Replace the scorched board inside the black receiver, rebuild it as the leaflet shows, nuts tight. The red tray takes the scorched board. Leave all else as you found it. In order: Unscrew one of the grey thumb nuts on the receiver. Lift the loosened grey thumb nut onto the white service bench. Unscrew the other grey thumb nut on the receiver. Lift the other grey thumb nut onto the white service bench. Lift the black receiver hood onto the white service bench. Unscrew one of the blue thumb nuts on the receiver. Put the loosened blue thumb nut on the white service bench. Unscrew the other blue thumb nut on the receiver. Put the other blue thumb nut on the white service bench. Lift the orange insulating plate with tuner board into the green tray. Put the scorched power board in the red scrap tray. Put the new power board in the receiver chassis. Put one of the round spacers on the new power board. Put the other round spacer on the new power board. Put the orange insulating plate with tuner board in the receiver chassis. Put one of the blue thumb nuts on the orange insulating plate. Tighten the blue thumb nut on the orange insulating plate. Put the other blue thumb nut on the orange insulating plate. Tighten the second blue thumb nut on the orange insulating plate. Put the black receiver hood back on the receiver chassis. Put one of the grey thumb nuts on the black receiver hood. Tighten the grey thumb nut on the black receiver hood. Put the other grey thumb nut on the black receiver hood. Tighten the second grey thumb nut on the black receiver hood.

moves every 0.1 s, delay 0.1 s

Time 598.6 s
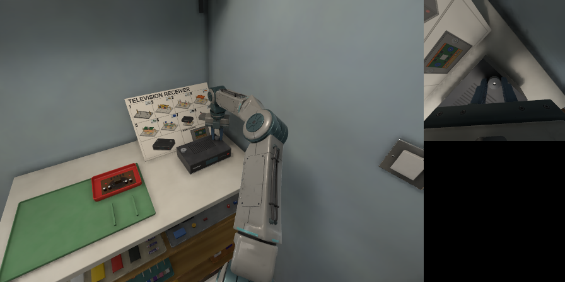C537 R509644438501600500598499482023e537575356

R500500500500560500500
R500500500500563500500
R500500500500562500496e492494498
R500500500500562500500
R501500499500562500500
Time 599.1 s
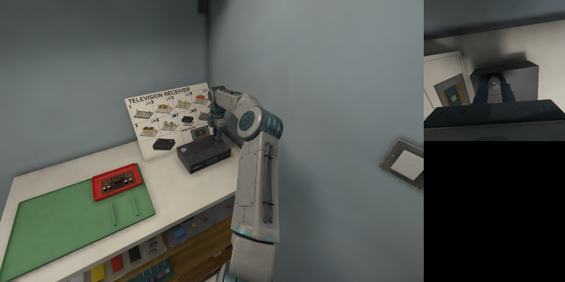C537 R509644438500600499537499407023e533572355

R501500499500563499500
R501500499500563499500
R501500498500563500500
R501500498500562500500e491495497
R500500498500562500500
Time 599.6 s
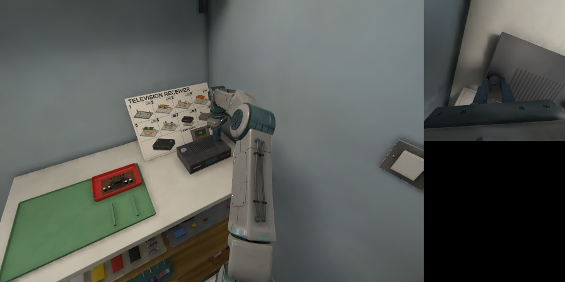C537 R509644438500600500444500417023e527569354

R500500498500562500500
R500500497500563500500
R500499497500563500500
R500499497499562500500e490497499
R499499497499562500500
